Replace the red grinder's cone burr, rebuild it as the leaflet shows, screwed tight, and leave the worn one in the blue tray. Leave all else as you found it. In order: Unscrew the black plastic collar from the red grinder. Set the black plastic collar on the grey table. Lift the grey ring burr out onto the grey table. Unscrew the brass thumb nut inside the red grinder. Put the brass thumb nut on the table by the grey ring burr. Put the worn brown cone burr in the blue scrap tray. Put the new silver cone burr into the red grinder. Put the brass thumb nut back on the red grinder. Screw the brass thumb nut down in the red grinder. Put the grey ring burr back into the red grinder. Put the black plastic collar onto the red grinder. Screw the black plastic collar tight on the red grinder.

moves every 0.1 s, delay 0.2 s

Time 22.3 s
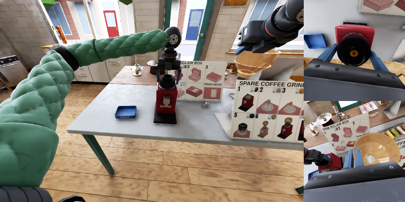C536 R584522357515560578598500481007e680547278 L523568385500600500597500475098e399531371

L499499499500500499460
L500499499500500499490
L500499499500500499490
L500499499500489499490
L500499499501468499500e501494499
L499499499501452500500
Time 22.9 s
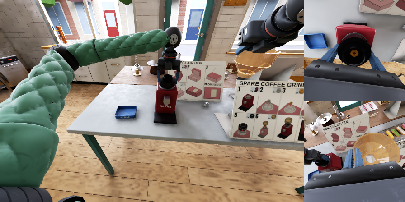C536 R584522357515560578598500481007e680547278 L523568385499600500597500475087e399531371

L499499499500446500500
L499498499500446500500e501493499
L499498499500446500500
L499498499500445500500e502489498
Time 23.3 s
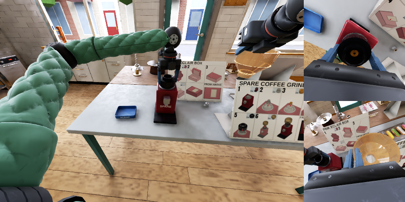C536 R584522357515560578598500481007e680547278 L523567385500600500595500532087e398527370

L499498499500445500500
L499498499500445500500e502487497
L498498499500446500500
L498498498500446500500
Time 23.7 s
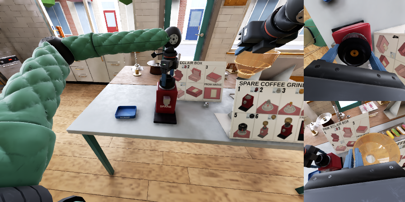C536 R584523357515560578598500481007e680547278 L523568385500600499546500589087e398522369

L498498498500445500500e503490498
L498498498500445500500
L498498498500445501500e505487497
L498498498500446501500
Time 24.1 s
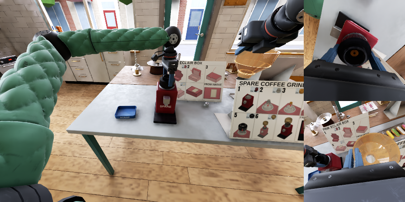C536 R584523357515560578598500481007e680547278 L523567385500600500471500596087e397517367

L498498497500445501500e505487497
L498498497500445501500
L499498497500446501500e506486497
L499498497500445501500e507484496
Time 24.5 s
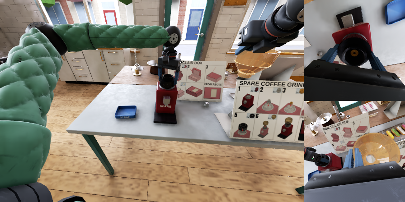C536 R584522357515560578598500481007e680547278 L523567385500600500412500547087e397510365

L499498497500446501500
L499498497500446501500e507484495
L499498497500447500500
L499498497499445500500e509483495
